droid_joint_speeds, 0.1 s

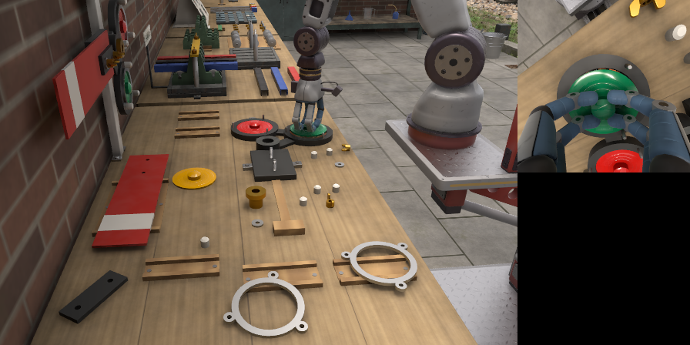R joints 31 26 140 1 15 -92, 586 -181 22, 0 1 -100, 50 86 1, 11, tips 18 -14 130, 18 12 131, -18 12 130, -18 -13 130. Torso joints 404. Base. Camera 833 1011 522, -8 -88 -47, -100 9 -1

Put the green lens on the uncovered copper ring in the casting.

[0.00, 0.07, 0.00, 0.01, -0.07, -0.01, 0.94, 0.000, -0.025, 0.010, 0.000, 0.045, 0.020, 0.000, 0.040, 0.020, 0.000, -0.045, 0.025, 0.000, 0.000, 0.000, 0.00]
